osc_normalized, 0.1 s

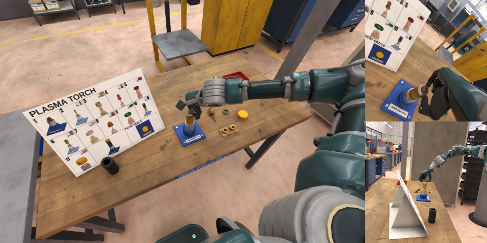R 505 -246 144, 0 -1 -100, 100 -1 0, 12, tips 16 27 107, 17 65 108, 6 44 68, -10 41 61, -22 40 55. Base. Head -24 53. Camera 121 -35 659, 55 -24 -80, -40 -92 0

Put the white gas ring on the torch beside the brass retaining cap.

[0.000, 0.000, 0.000, 0.000, 0.000, 0.000, 0.80, -0.003, -0.007, 0.002, -0.005, 0.009, 0.005, 0.000, 0.000, 0.000, 0.000, 0.000, 0.000, 0.000, 0.000, 0.000, 0.000, 0.000, 0.000, 0.000, 0.000]
